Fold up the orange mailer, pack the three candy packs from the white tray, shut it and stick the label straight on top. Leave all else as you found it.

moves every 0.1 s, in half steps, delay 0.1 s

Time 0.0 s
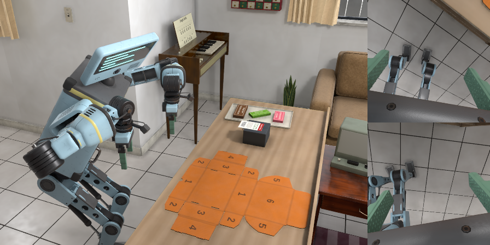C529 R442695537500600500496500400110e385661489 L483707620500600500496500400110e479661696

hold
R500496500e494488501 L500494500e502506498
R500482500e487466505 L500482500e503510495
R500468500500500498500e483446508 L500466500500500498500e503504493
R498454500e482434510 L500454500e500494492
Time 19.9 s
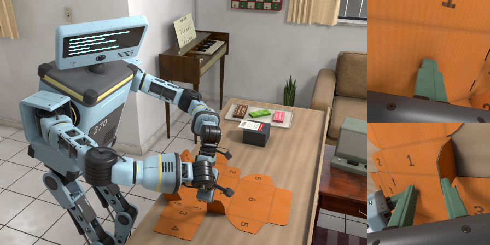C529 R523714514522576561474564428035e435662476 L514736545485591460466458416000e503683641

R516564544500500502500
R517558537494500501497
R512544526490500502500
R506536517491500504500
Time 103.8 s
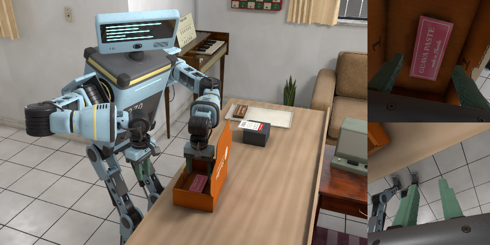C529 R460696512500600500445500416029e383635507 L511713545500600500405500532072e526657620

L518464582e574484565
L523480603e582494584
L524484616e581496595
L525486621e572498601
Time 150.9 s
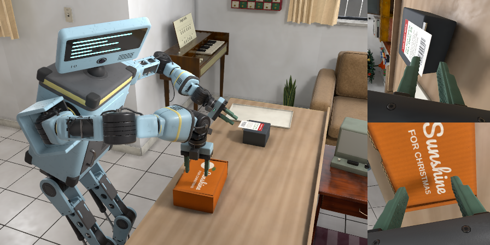C529 R509705527499600500595501469059e448631482 L559716650580550467454587520026e464660718

R522488462498500500496
R511496483
R502500498500500500496
hold
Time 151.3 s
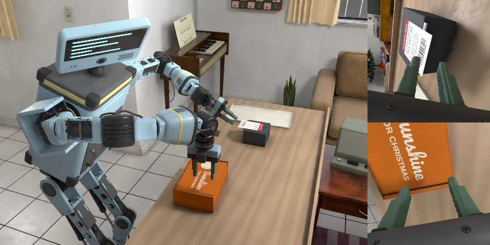C529 R513703520499600500595501469051e448632481 L559716650580550467454587520026e464661718

R500500500500500500496
hold
R500500500500500500496
hold
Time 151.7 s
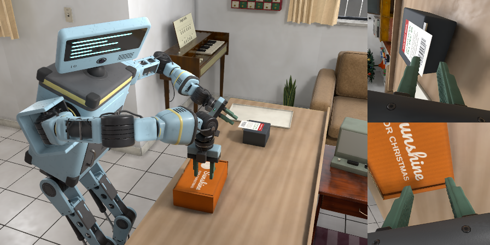C529 R513703520499600500595501469043e448632481 L559716650580550467454587520026e464661718

R500500500500500500496
hold
R500500500500500500496
hold
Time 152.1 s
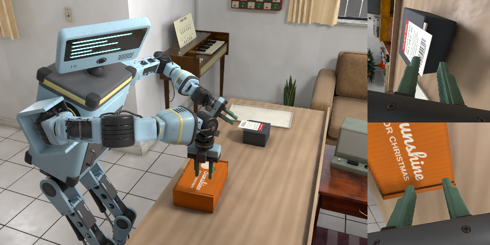C529 R513703520499600500595501469035e448632481 L559716650580550467454587520026e464661718

R500500500500500500496
hold
R500500500500500500496
hold
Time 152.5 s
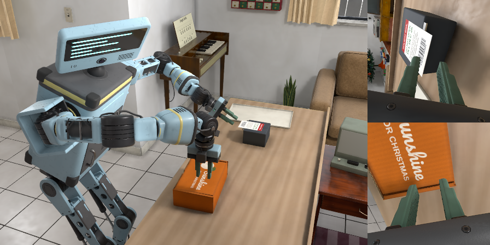C529 R513703520499600500595501469027e448632481 L559716650580550467454587520026e464661718

R500500500500500500496
hold
R500500500500500500496
hold
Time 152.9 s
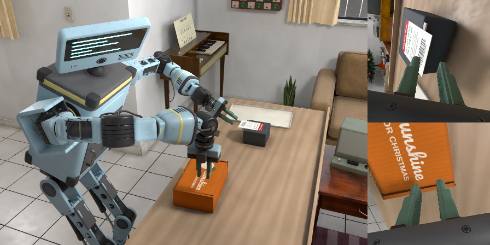C529 R513703520499600500595501469019e448632481 L559716650580550467454587520026e464661718

R500502500500500500496
L504502499
R500500500500500500496 L517504494
L528506490
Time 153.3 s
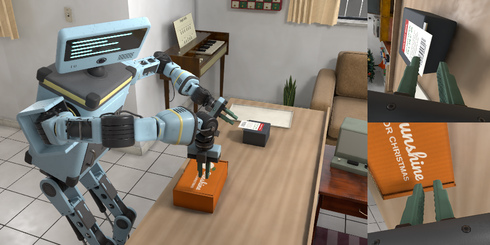C529 R513703520499600500595501469011e448632481 L561716649580550467454587520026e466661718

R500500500500500500497 L528504490
L526502490
R500500500500500500497 L525498490
L521498491500500500497e518498488
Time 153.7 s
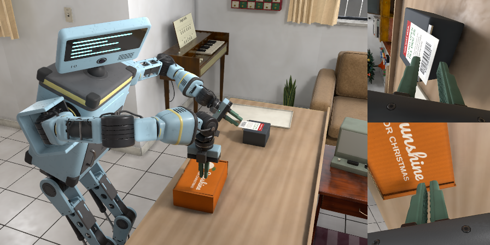C529 R513703520499600500595501469000e448632481 L566717647580550467454587520026e470663714

L511492495
L506488499500500500497
L500492500
L500496500500498500497
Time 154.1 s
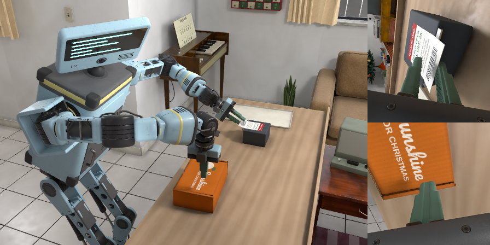C529 R513703520499600500595501469000e448632481 L569715646580550467454586520020e472662714

hold
L500500500500500500497
hold
L500500500500500500497
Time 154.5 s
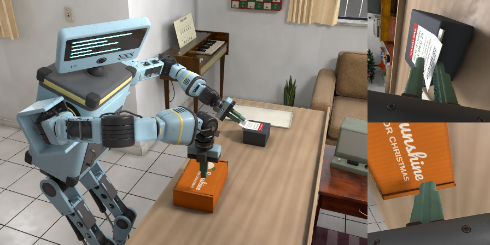C529 R513703520499600500595501469000e448632481 L569715646580550468454586520014e472662714

hold
L500500500500500500497
hold
L500500500500500500497
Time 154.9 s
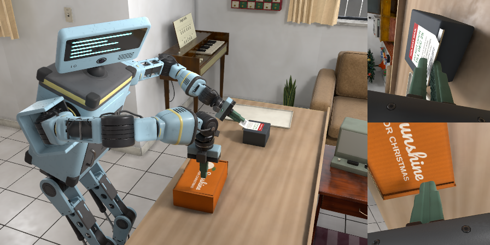C529 R513703520499600500595501469000e448632481 L569715646580550468454586520007e472662714

hold
hold
hold
L502488500
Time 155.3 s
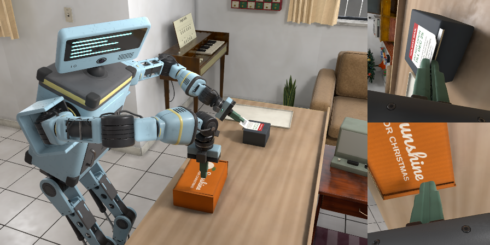C529 R513703520499600500595501469000e448632481 L568715646580550468454586520000e472662714

L504474499
L504456499
L500444498
L488432492
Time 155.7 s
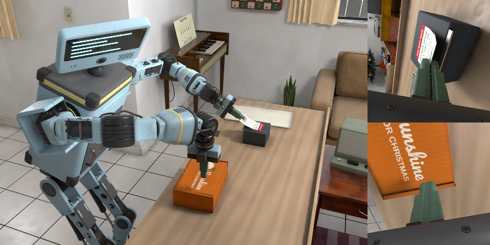C529 R513703520499600500595501469000e448632481 L569708646580550468454586519000e471659715

L477432480
L462452447
L448478415500498500500
L442494396e542508468
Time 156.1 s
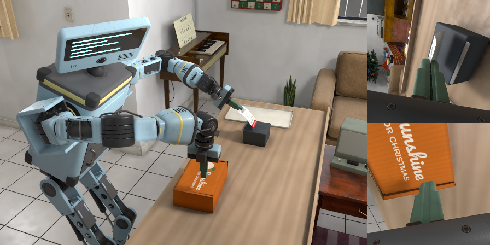C529 R513703520499600500595501469000e448632481 L563695638580550468454586519000e472658714

L442498394500498500500e552508458
L442500394e560510446
L442502394500498500500
L442500394
